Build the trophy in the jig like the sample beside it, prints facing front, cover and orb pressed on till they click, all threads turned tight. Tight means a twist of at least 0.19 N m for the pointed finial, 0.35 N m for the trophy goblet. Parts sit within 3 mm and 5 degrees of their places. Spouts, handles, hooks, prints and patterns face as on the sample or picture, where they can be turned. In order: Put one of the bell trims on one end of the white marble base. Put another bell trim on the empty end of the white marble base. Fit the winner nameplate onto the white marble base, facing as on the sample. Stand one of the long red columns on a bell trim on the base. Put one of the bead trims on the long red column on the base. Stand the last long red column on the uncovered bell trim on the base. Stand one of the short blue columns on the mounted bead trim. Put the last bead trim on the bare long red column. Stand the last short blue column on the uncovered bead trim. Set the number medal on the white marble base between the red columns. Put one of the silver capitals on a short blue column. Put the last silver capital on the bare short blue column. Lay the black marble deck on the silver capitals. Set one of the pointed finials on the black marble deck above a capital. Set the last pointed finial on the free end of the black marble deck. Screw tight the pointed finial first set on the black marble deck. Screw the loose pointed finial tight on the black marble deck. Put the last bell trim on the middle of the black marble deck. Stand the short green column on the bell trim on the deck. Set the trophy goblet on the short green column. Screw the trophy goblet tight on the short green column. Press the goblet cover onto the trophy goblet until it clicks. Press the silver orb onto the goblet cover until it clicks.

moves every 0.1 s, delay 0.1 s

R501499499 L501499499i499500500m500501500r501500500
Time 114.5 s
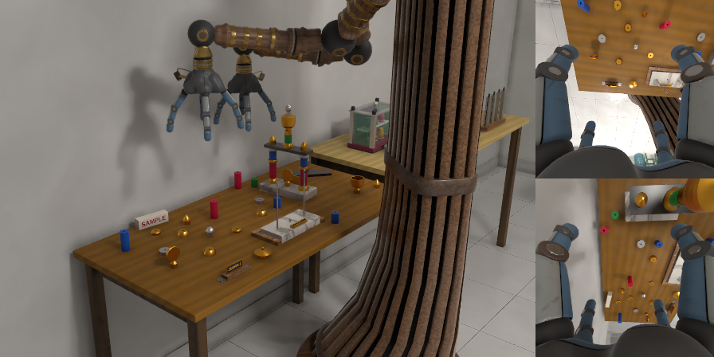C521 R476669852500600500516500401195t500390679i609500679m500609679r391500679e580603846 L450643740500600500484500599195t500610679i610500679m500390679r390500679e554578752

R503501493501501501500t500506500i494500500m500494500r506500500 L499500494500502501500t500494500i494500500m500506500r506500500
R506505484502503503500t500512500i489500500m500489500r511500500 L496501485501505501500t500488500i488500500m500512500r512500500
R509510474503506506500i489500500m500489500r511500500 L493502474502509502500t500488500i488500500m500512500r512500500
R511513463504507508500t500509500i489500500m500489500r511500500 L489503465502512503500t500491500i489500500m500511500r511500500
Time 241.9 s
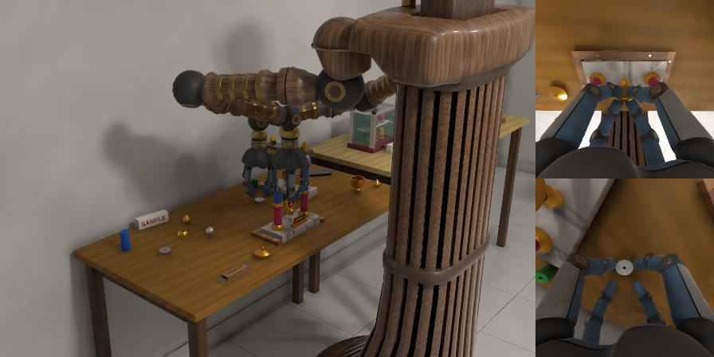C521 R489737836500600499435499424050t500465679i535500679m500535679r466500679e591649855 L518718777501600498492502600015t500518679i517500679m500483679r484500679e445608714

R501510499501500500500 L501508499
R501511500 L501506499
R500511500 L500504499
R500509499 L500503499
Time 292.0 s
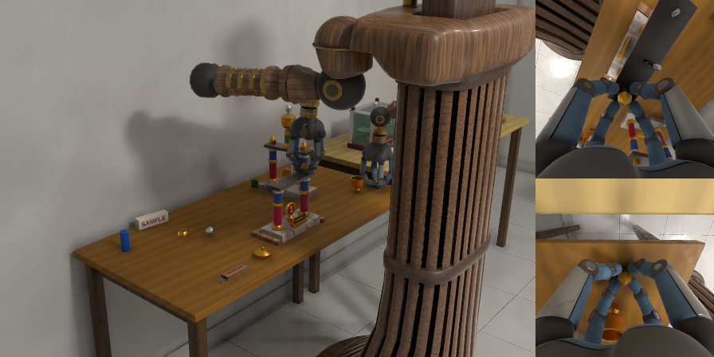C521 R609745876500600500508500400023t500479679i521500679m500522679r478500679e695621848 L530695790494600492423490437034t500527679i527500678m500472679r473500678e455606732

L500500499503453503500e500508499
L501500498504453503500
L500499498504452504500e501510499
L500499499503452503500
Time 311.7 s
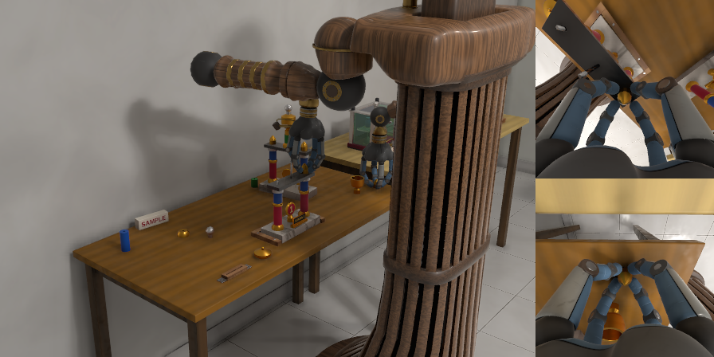C521 R609745876500600500508500400023t500479679i521500679m500523679r478501678e695621848 L530695790494600493414498551035t500528679i527500679m500473679r473500678e455598734

L500500499503452503500
L500500499503453504500e500507500
L500500498503453504500
L501498499503452504500e500507500
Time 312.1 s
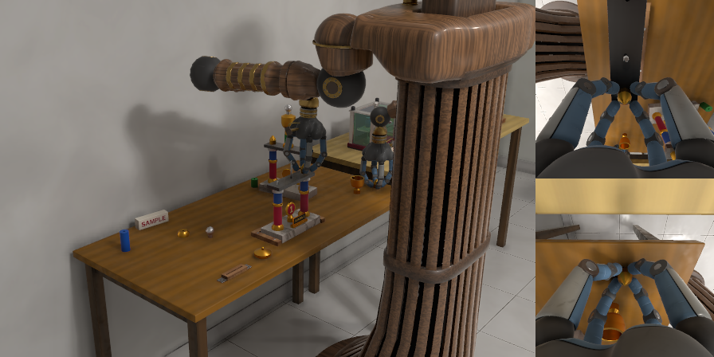C521 R609745876500600500508500400023t500479679i521500679m500523679r478501678e694621848 L530696790494600492402493481035t500527679i527500679m500473679r473500678e455601733

L500499499503452503500
L500500499503453503500e500508499
L500500498503453504500t500498499i499500500m500501500
L501499498503455504500t500494499i496500500m500505500r504500500e501506501
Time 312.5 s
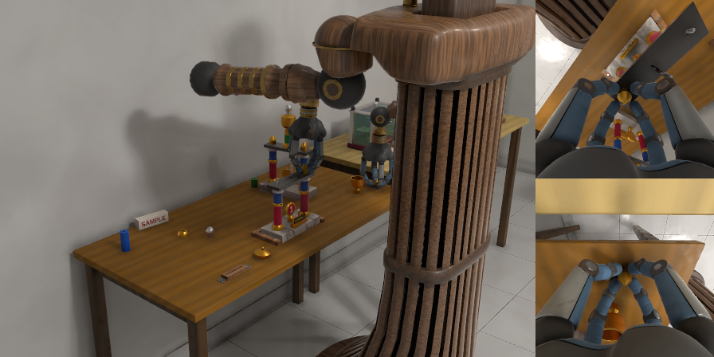C521 R609745876500600500508500400023t500479679i521500679m500523679r478501678e695621848 L530695790494600492441490420035t500527679i527500679m500473679r473500678e455605732

L500499499503460503500t500495500
L500499499502474502500t500496500i495500500m500505500
L500500498501489501500t500496500i495500500m500505500r504500500
Lt500501500i495500500m500505500r504500500
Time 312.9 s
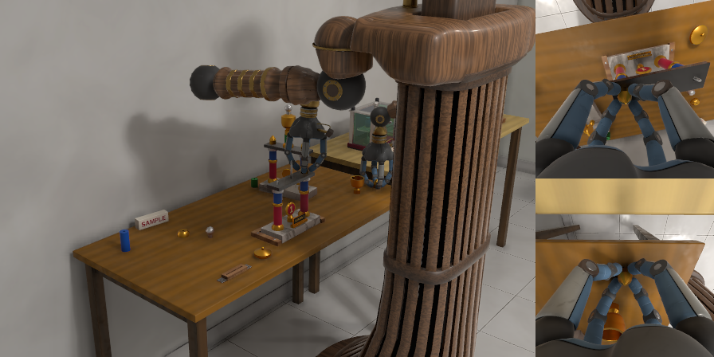C521 R609745876500600500508500400023t500479679i521500679m500523679r478501678e695621848 L530695790494600492491492401026t500523679i524500679m500477679r476500679e454607731

Li500499500m500500499r504500501
L500500499500501499500i500500499m500500499r502500500
L500500499499513499500t500493497i491500495m500509495r507500496e501497502
L500500498498529498500t500488494i483500491m500518491r514500491
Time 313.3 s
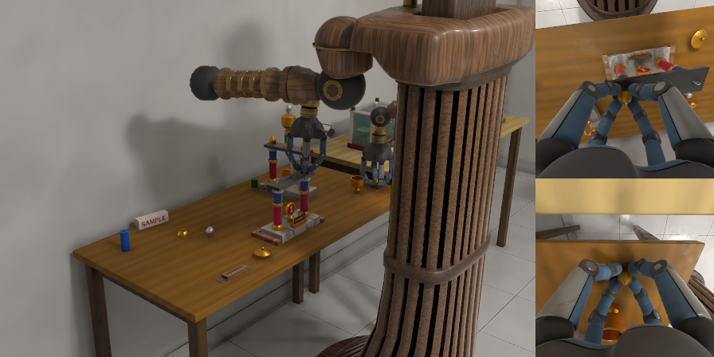C521 R609745876500600500508500400023t500479679i521500679m500523679r478501678e695621848 L530695790494600493496492400026t500523679i523500679m500478679r478500680e454608731

L501501498498532498500t500483492i476500487m501525487r521500487e501494503
L500502498499526498500t500487493i480502489m503521489r518498489
L500502498498528498500t500488494i482505490m506519490r517495490
L499502499498537497500t500486493i480506489m508521488r520493489e501495502
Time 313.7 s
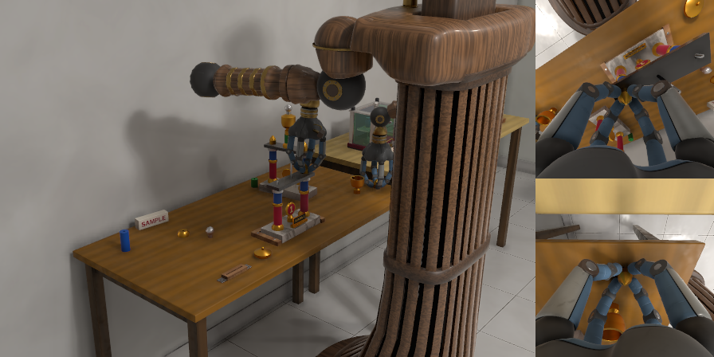C521 R609745876500600500508500400023t500479679i521500679m500523679r478501678e695621848 L531695790494600493456491411020t500520678i520497678m495480678r479504678e455605732

L499502499498535497500t500485492i478506487m508523486r522493487
L499502499499525498500i477506487m508524486r522493487
L500502499499518499500i477507486r522493487
L500502499499515499500r522492488
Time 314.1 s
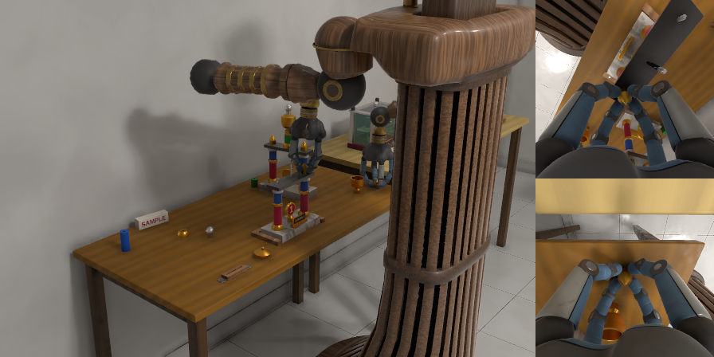C521 R609745876500600500508500400023t500479679i521500679m500523679r478501678e695621848 L531695790494600493420491441020t500520678i520497678m496480678r480503678e455603732

L499502499499515499500i477508486m509523486r521491488e501496502
L500499499500500500500
hold
hold
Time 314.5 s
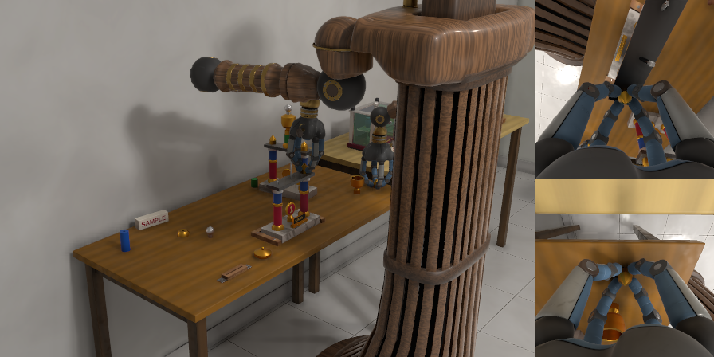C521 R609745876500600500508500400023t500479679i521500679m500523679r478501678e695621848 L531695790493600493413491452020t500520678i520498678m497480678r480503678e455602733

hold
hold
L500500498500502500500t499484491i476508486m509524486r520491488
L500501498500509499500
L500503498499518498500
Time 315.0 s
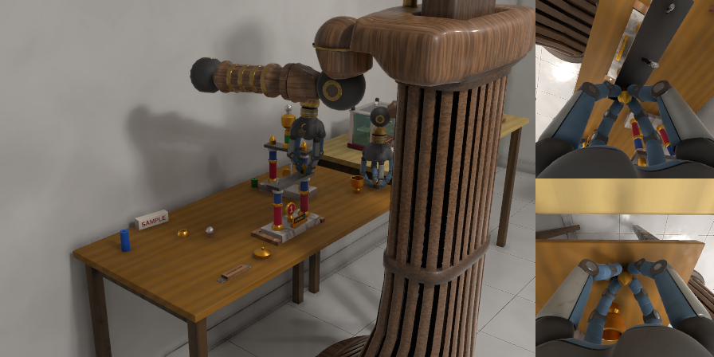C521 R609745876500600500508500400023t500479679i521500679m500523679r478501678e695621848 L531695790493600493414491450020t500520678i521498679m497480678r480502677e455602733

L500503498498530498500t499484491i476509485m510524486r520490488
L500503498497539497500
L500503499497533498500
L500503499498523498500t499484491i476510485r519489489e503497504
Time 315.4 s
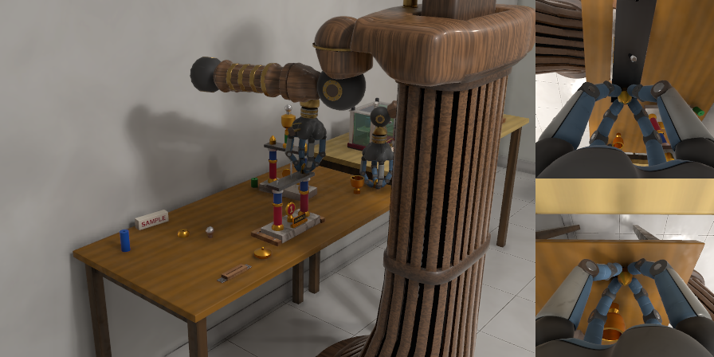C521 R609745876500600500508500400023t500479679i521500679m500523679r478501678e695621848 L531695790493600493402492481020t500520678i520498679m497480678r480502677e455601733

L500499499501496500500
Lt499485491i476511485m511524485r519488489
Lt499485492
L500500498t499485492
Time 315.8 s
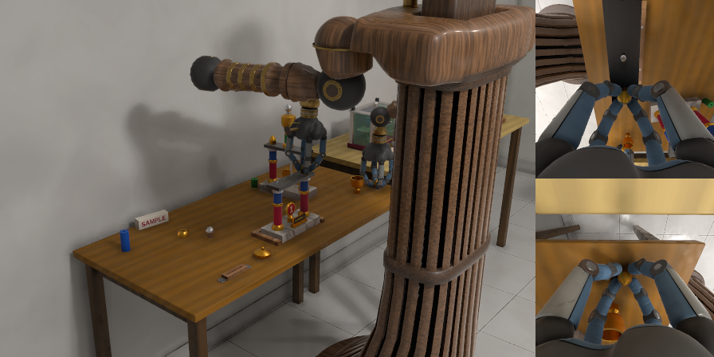C521 R609745876500600500508500400023t500479679i521500679m500523679r478501678e695621848 L531695790493600494400493494021t500520678i521499679m499480679r480500677e455601733

Lt499485492m509525485
Lt499482490i471509482m509529482r523490487
L500502498t499477486i465508476m509535476r529491482
L500504498499503500500t499476486i464508475m509536475r530491481
Rm499496499 L500504498499509499500t499476485i463508474
L500504498499515499500t499477486
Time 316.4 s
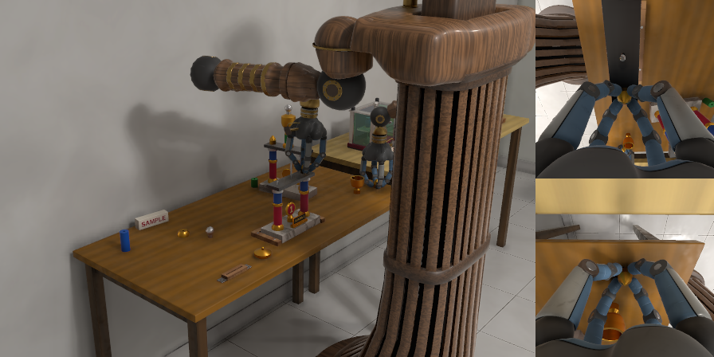C521 R609745876500600500508500400023t500479679i521500679m500523679r478501678e695621848 L531695790493600493400493497020t500520678i521499679m499480679r481500677e455601733

L500504498498520498500t499477486r529490481
L500504498498523498500t499477485i464509474
L500504498498524498500t499477485m511536474
L500504498498524498500t499477485i465510474r529489481e502497503
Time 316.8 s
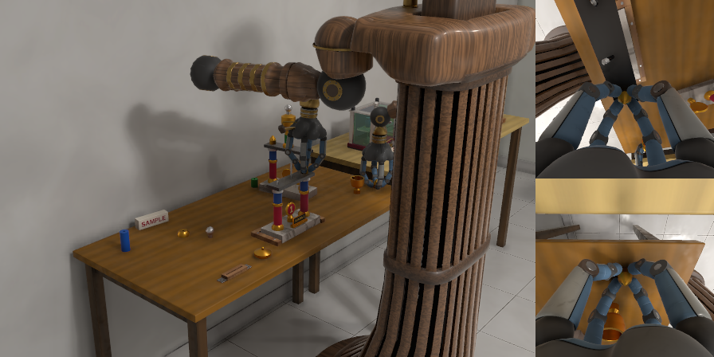C521 R609745876500600500508500400024t500480679i521500679m499523679r478501679e695621848 L530696790493600493403495525020t500519678i520498678m497480679r480501677e455601733

L500504499499523498500t499477486i465511475m513536474r529488481
L500504499499520499500t498477486i465512475
L500504499499512499500t498478486i465513475r529487481
Lt498478486r530486481
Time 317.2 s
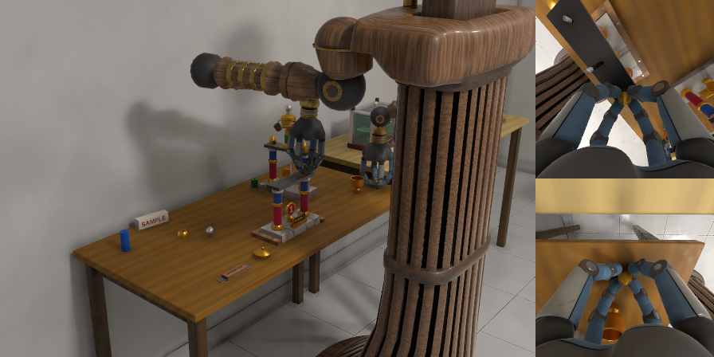C521 R609745876500600500508500400024t500480679i521500679m499523679r478501679e695622848 L530696790493600494414497551019t500519677i519497678m497480679r480502677e455599733

Lt498478487i466514475
Lt498478487m514537474
R500498499m500495497 Lt498478487r530485481
R500492499 L501504499499498500500t498478487i466515475
R499484498500498500500 L501504499500494500500t499483490i471508481m507531480r524493486
R495472494500494500500 L500503499500496500500t500494497i490504495m504511495r508496496
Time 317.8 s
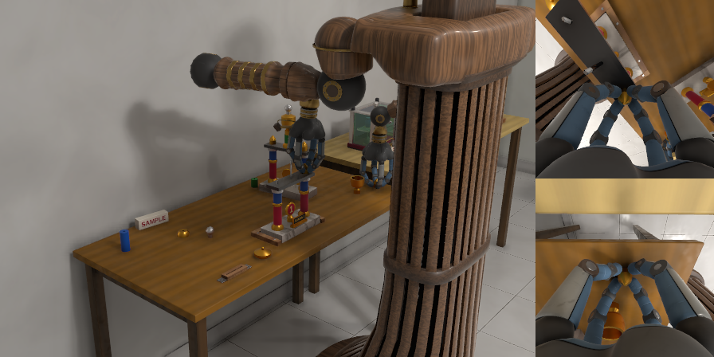C521 R609743876500600500508500400023t500480679i521500679m500523679r478501679e695621848 L530696790493600493413498549020t500519677i519497678m497480679r480501677e455599733

R490462488500491500500 L500501499t500501500i500499500m499500500r500501500
R485457482500489500500 Lt500501500i501499500m500499500r499501500
R480457477500487500500 Lt500501499i501500499m501498499r499501499
R476458473500486500500 Lt500502499i501500499m501498499r498500499
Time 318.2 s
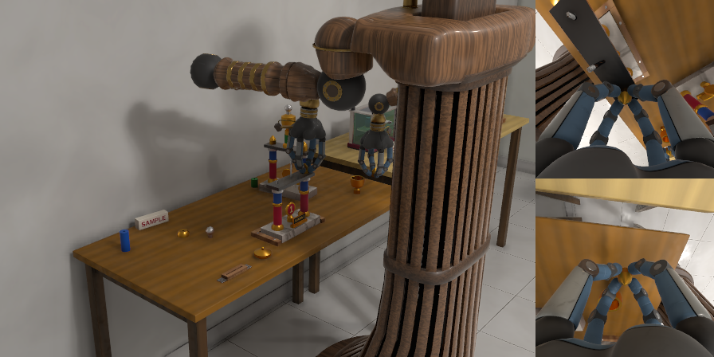C521 R605728871500600501520501402023t500480679i521500679m500523679r478501679e696611850 L530695790494600493411497545023t500521678i521497679m496478679r478501678e455599733

R475460471499486500500 L500500499t500503500i503500499m501497500r496500500
R473463470499485500500 L500494499t500503500m501497500
R472465469499485500500 L501486499
R471467467499484500500 L500478498t500501501i503502501m501497500
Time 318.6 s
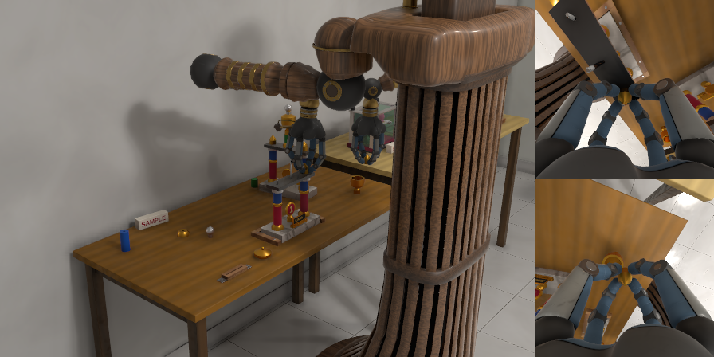C521 R594711859500600501541501409023t500480679i521500679m500523679r478501679e690600855 L530695790494600493411498546029t500524677i524497678m497475679r475501678e455599733

R470469466499484500500e470483519 L498474498t500501501m502498500r499499501e499483497
R469471465500484500500 L490478501t500502501i502503501m502499500
R469472465500483500500 L479487502m502500500
R468473464499483500500 L464496502501500499500
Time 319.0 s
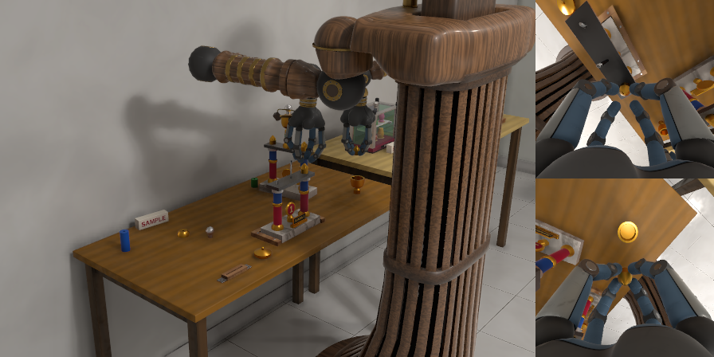C521 R581697845500600501562501422023t500480679i521500679m500523678r478501679e678592862 L529685790494600493411497546033t500526678i526499679m498473679r473501679e454593731

R467475464499483500500 L453502501m501500500e482499469
R466477462499483500500 L448507498e483501468
R466478462499483500500m500496499r504500498 L448511495501500499500e483504465
R466480462500483500500 L449514492e485507466
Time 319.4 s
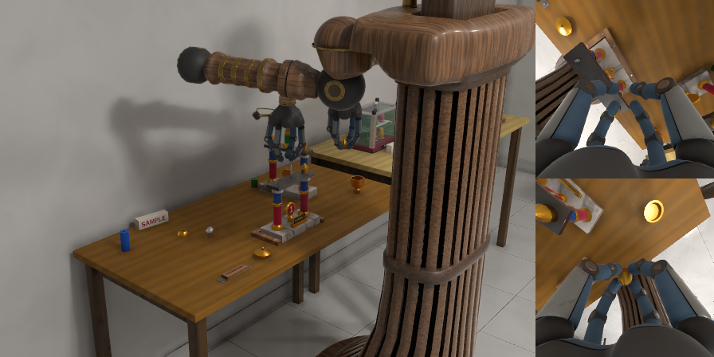C521 R567686829500600500581500441023t500480679i521500679m500523678r478501679e658588870 L510686791495600494411498546034t500527679i526500679m500473679r473501679e447592718

R466482461500483500500 L450515489501500500500e486507465
R466484461499483500500 L451516487502500500500e488509465
R465485461499483501500e439497502 L452517484e489509464
R465487460499484501500e437497498 L453518482501499500500e490509466
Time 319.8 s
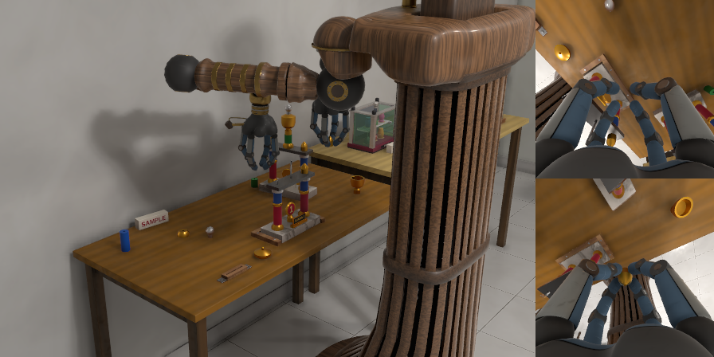C521 R554679814500600500592500461024t500480679i521500679m500523679r478501678e632585874 L490692788496600495411499546034t500527679i526500679m500473679r473501679e441595702

R465489460500484500500e437499496 L455519480501499499500e493509466
R464493460500484500500m500495497e437503492 L456521477501500499500e495511464
R463494460499484500500e438503487 L457521475502500500500e496510464
R464498459499485501500e440506484 L459523474e496511468
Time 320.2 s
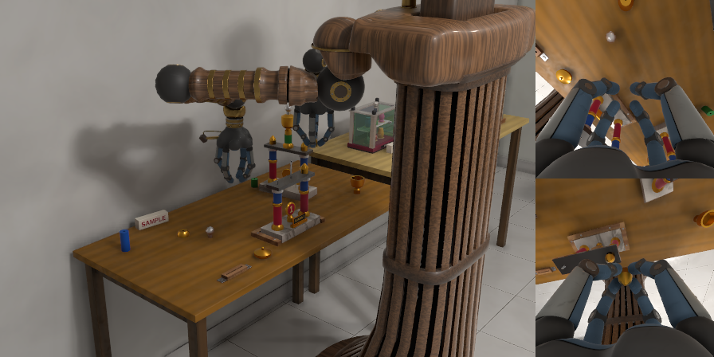C521 R536674794500600500599500488023t500480679i521500679m500523679r478501678e603583871 L467701778498600496411500545034t500527679i526500679m500473679r473501679e437599686

R465501459500485501500e442507481 L461524473501500500500e498513469
R466506460500485501500e444509478 L464526471501500499500e499515471
R466510462499486501500e449513476 L467528470e500515471
R469515466499487501500e456515475 L471530471501500500500e502517475
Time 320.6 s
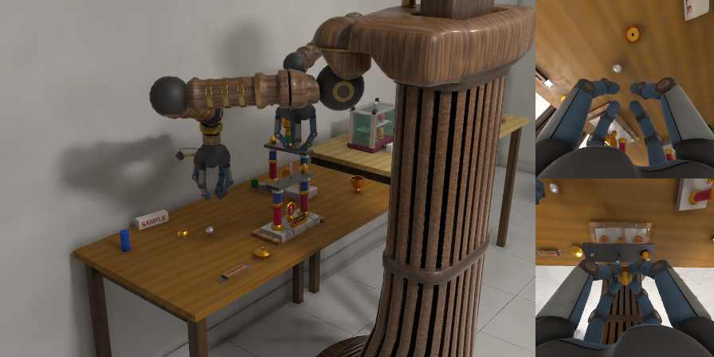C521 R520674776500600500599500512023t500480679i521500679m500523678r478501678e576586862 L449713766500600498411500545034t500527679i526500679m500473679r473501679e436604671

R474521471500489501500e463517479 L476530475e502516479
R482523479500491501500e473519482 L484528481
R490522487499493501500e486517491 L491525487
R496517494499496501500 L496518494501500500500
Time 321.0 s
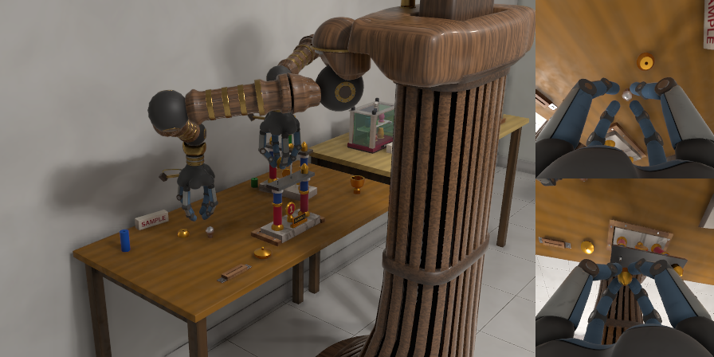C521 R508683763501600500596499529023t500480679i521500679m500523678r478501678e559592851 L438726755500600499411501545034t500527679i526500679m500473679r473501679e437611661

R500511499500498501500 L500510498
R501506500500499501500 L502505499
L501500500
L501499500
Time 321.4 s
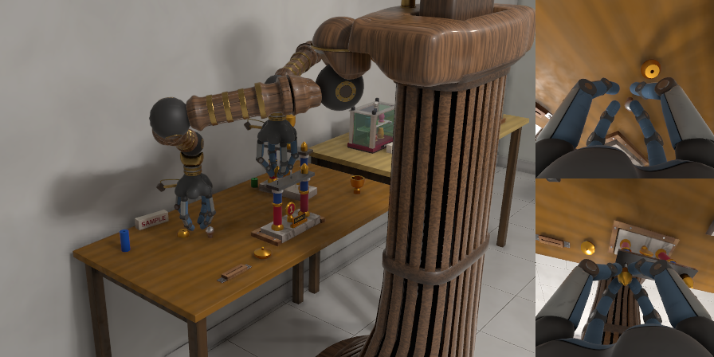C521 R506689761501600500594500533023t500480679i521500679m500523678r478501678e556596850 L437732753501600500411501545034t500527679i526500679m500473679r473501679e438614660

hold
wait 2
R502499501 L502498501
R503499501 L502498502
hold
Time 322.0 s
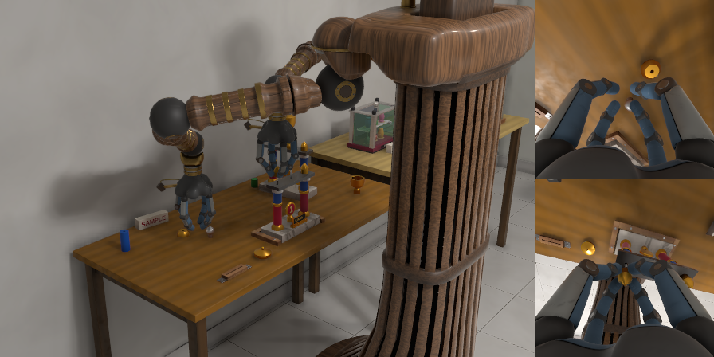C521 R506689761500600500594500533023t500480679i521500679m500523678r478501678e557596850 L437732753500600500411500545034t500527679i526500679m500473679r473501679e438614660

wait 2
Lt500503502i505500502m500497502r495499502
Lt500521506i525500507m500479506r475499507
Lt500549508i574500504m500449507r430500505
Lt500567502i597500489m500429501r407500491
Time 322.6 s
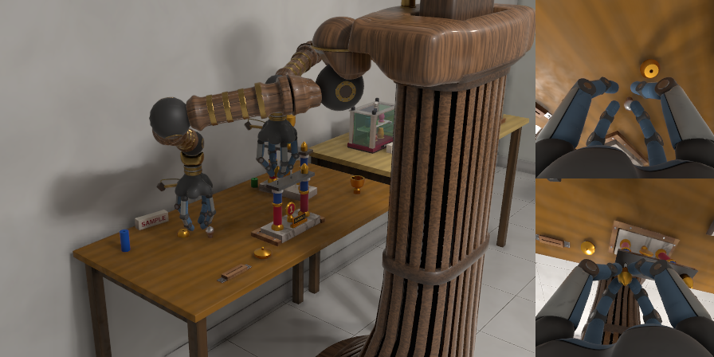C521 R507689761500600500594500533023t500480679i521500679m500523678r478501678e557596850 L437732753500600500411500545043t500532681i532500681m500469681r467500681e438614660

Lt500557496i592500474m500436494r412500477
Lt500539492
Rm500496499 Lt500520494r475500485
Lt500509497i509500492r485500488
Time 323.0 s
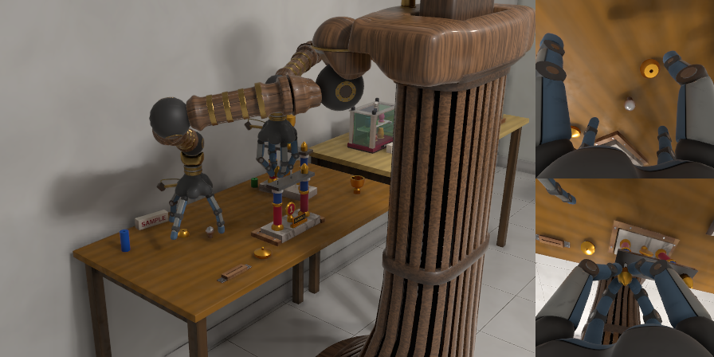C521 R507689761500600500594500533023t500480679i521500679m500523678r478501678e557596850 L437732753500600500411500545186t500602682i635500666m500397681r369500669e438614660

Li505500495
hold
Lt500499500r497500498
R501501501 Lt500492500m500505500
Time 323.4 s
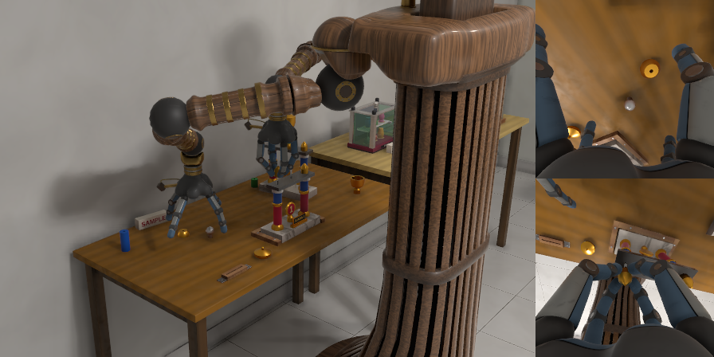C521 R507689761500600500594500533024t500480679i521500679m500523679r478501678e557596850 L437732753500600500411500545195t500611679i645500658m500391679r355500658e438614660

R501504501 Lt500487500m500511500
R500506501500500499500 Lt500488500m500512500
R500507501m500495497 Lt500491500m500512500
R500507501500500499500 Lt500494500m500512500
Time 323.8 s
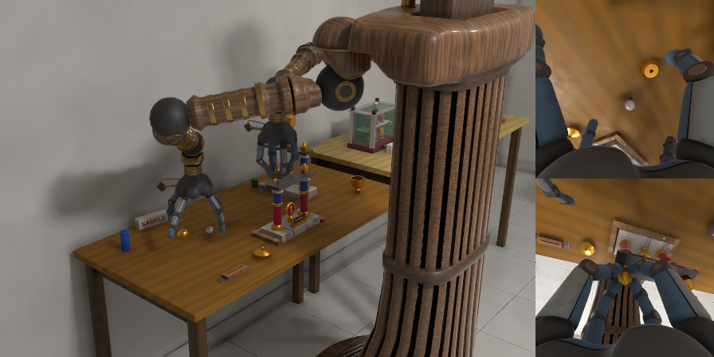C521 R506690762501600499594499533024t500480679i521500679m500523679r478501678e557597850 L437732753500600500411500545179t500599679i646500657m500401679r354500657e438614660

R501506501 Lt500495500m500512500
R501505500 Lt500495500m500512500
R501504500 Lt500493500m500512500
R502503500 Lt500492500m500512500
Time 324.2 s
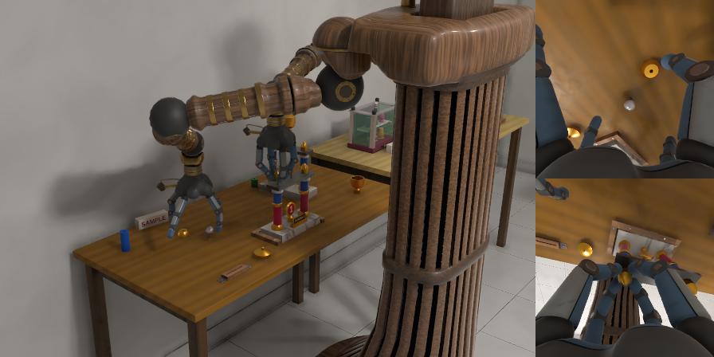C521 R506693762502600500594498533023t500480679i521500679m500523678r478501678e556599849 L437732753500600500411500545158t500592679i646500657m500415679r354500657e438614660

R502501500 Lt500492500m500512500
Lt500492500m500512500
Lt500492500m500512500
Lt500491500m500512500
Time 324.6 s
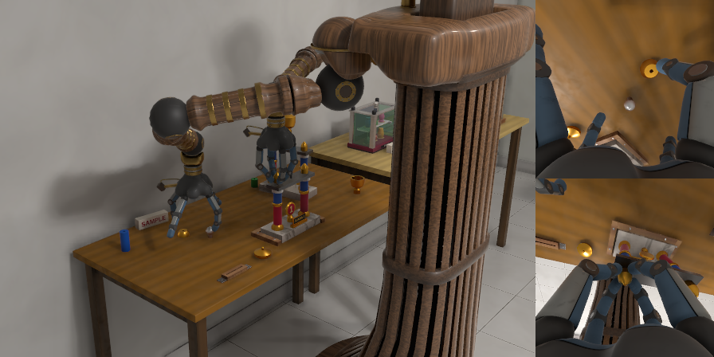C521 R506694762502600500594498533023t500480679i521500679m500523678r478501678e556600849 L437732753500600500411500545134t500582679i646500657m500429679r354500657e438614660

Lt500491500m500512500
Lt500491500m500512500
Lt500489500m500512500
Lt500488500m500512499
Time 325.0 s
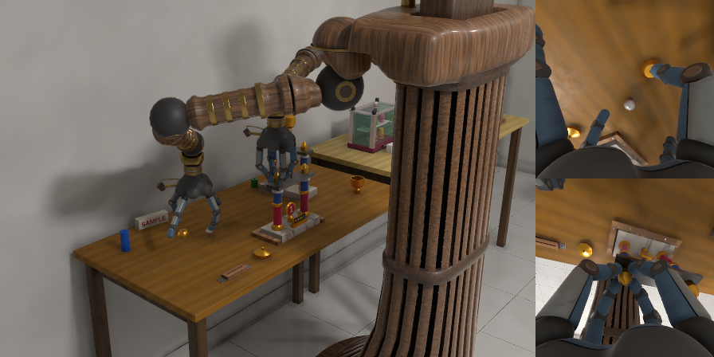C521 R506694762502600500594498533023t500480679i521500679m500523678r478501678e556600849 L437732753500600500411500545112t500573679i646500657m500441679r354500657e438614660

Lt500488500m500512495
Lt500488499m500512490
Lt500487500m500507493
Lt500488498m500505493
